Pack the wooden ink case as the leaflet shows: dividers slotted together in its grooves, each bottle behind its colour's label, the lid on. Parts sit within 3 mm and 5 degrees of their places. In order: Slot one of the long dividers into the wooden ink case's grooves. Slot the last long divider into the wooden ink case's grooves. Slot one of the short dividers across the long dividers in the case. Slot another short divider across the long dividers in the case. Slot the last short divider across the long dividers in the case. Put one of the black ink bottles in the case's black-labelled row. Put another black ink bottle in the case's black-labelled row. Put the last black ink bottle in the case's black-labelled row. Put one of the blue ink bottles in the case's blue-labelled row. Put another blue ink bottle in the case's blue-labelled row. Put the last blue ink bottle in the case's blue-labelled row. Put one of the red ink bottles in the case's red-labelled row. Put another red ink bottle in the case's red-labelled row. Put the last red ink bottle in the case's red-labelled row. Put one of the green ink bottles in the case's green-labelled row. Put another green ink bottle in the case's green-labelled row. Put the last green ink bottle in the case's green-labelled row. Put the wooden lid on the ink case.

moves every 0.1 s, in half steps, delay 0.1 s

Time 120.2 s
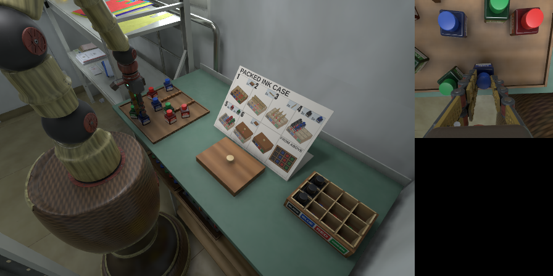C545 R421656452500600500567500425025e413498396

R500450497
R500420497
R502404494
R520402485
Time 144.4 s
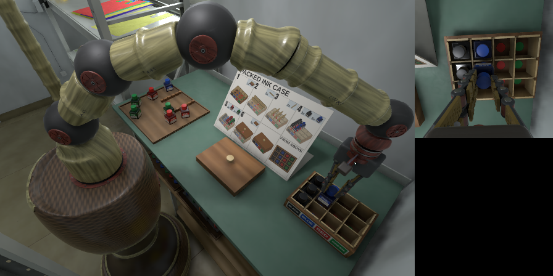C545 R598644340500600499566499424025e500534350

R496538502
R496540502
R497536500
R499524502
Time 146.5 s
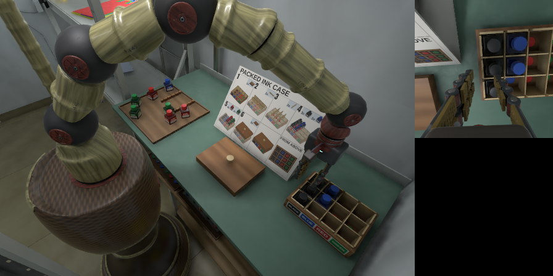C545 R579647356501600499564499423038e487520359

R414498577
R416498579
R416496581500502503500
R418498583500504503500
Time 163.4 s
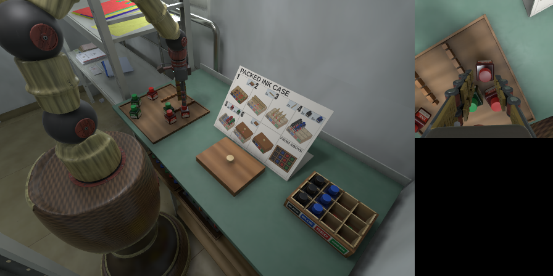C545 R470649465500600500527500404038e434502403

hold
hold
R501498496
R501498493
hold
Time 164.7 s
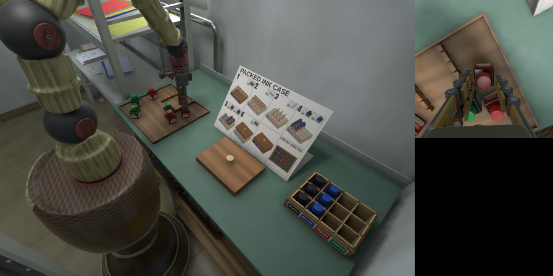C545 R471656465501600501528500404038e436505406

hold
hold
hold
R500496497
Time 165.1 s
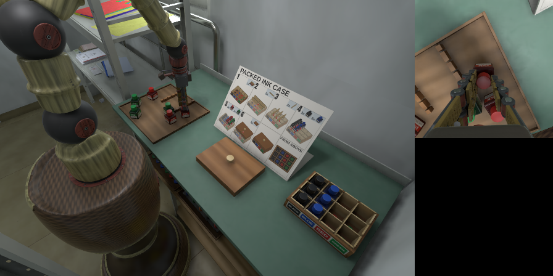C545 R471656465501600501528501404025e436505406

hold
hold
R500474497
R500448497
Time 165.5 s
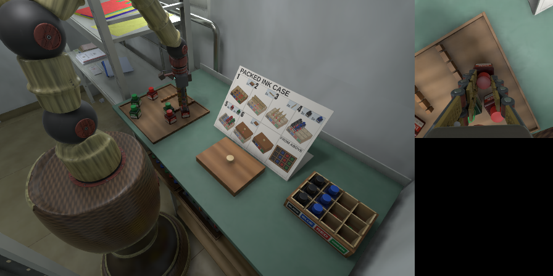C545 R471655465501600501528501404025e436504405

R500418497
R501402493
R519400477499498502500
R538418456499496502500
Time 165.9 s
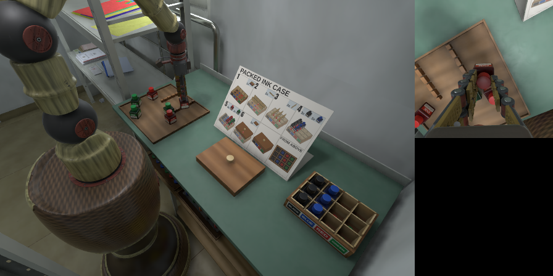C545 R472636463501600501529501404025e430497395

R558454434499494502500
R571482421498494499500
R576500415498494499500
R576500412498492499500
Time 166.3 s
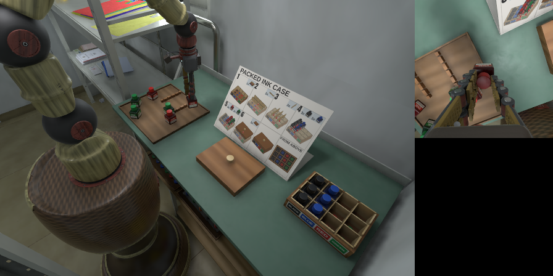C545 R486631448500600502533502406025e432494386

R575500411498492499500
R576500412497492497500
R576502412497492497500
R578502414498492499500
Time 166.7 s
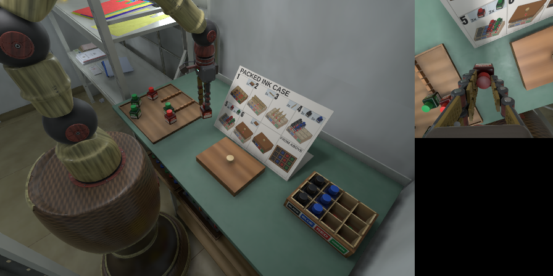C545 R503632430500600501538501408025e438494381

R578502414498494499500
R576500412497494497500
R575500414497492497500
R576500415498492499500
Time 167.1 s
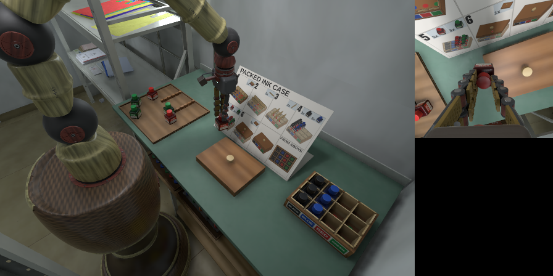C545 R519632412500600501543501410025e445496377

R579502415498492499500
R582502415500492497500
R582502417500492497500
R582502417497492497500
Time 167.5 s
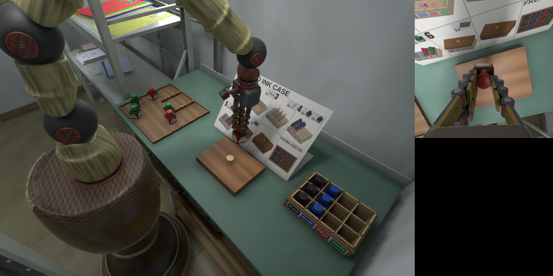C545 R536633395500600501548501412025e456499372

R583502420497492497500
R584502421498492499500
R587500424498492499500
R589500425498494499500
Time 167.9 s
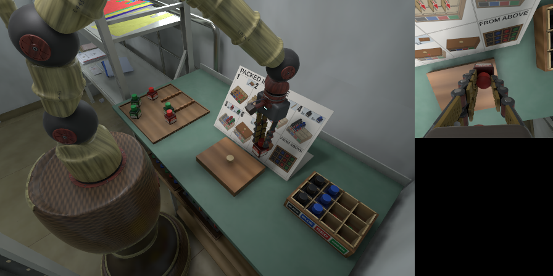C545 R555634379499600501553501415025e468505367

R588502427498494499500
R589502428498492496500
R591502429498492496500
R591500432500492497500
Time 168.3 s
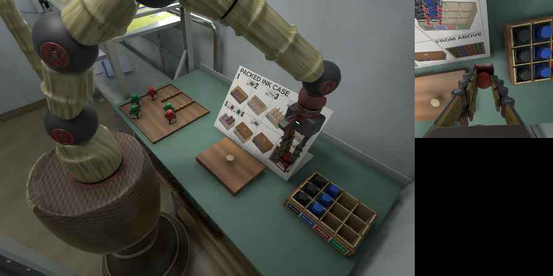C545 R574635364500600500558500418025e481514361

R593500436498494499500
R593500439498494499500
R595500440500492497500
R593500442500492497500
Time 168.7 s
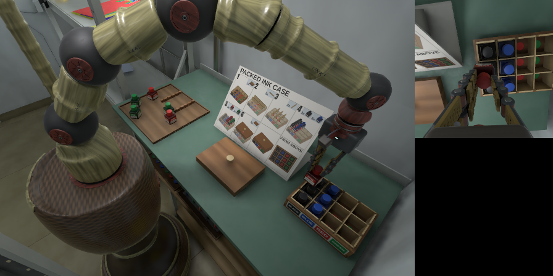C545 R594635350499600500562501422025e496528355

R592500446498494496500
R587500452498494496500
R569500463498494496500
R546500475
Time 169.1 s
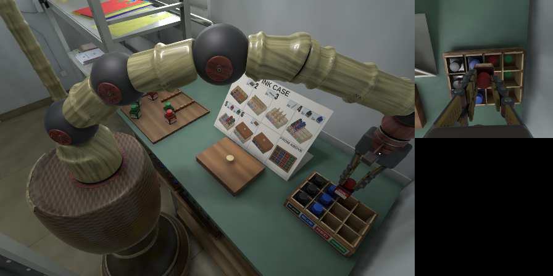C545 R613636340500600500566500424025e509547349

R522496489500498497500
hold
R496494502
hold
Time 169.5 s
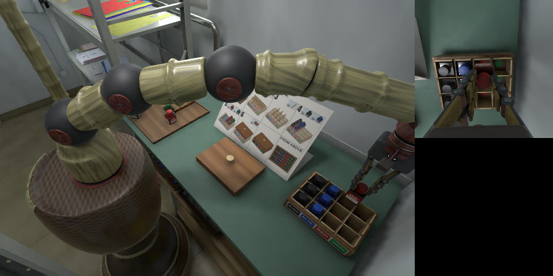C545 R616636338501600500566499425025e511551349

hold
hold
R495496503
R493496505
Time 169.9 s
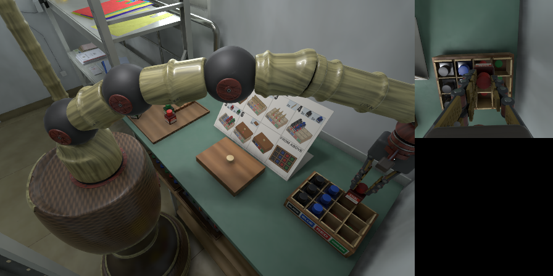C545 R616636338501600500566499425025e511551349

R493496505
hold
hold
R494498501
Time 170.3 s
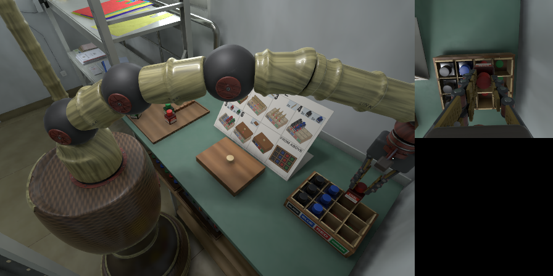C545 R616636339501600500566499425025e511551349

R494506501
R494516501
R494526501
R494528501
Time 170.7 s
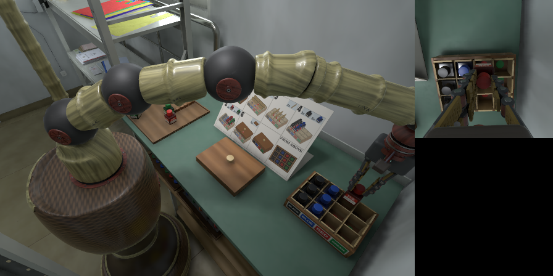C545 R616640338500600500566500425025e511552349

R496526502
R496522502
R496528502
R496536502
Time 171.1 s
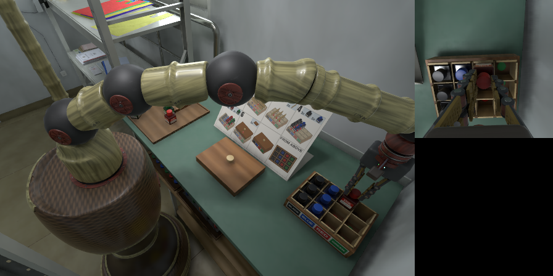C545 R616647338501600500566499425025e512555349

R494542501
R494536501
R497524500
R497510500500500500513
